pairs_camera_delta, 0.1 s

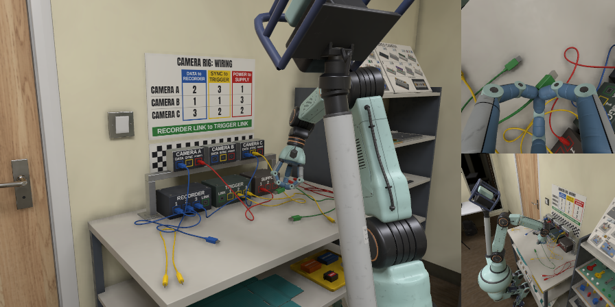R 183 121 1192, -26 96 -8, -76 -16 63, 3, tips 0 -9 133, 9 5 130, -8 6 133. Base. Camera 1296, 0 -98 -20

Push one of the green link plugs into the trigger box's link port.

position x=-19 y=-22 z=-2 rotation rx=+3.0 ry=+13.9 rz=-7.1 grip=-3 thumb thumb_x=+0 thumb_y=+5 thumb_z=-3 index index_x=-3 index_y=-1 index_z=-1 middle middle_x=+7 middle_y=-6 middle_z=-5 | base forward=+0 left=+0 turn_left=+0.0
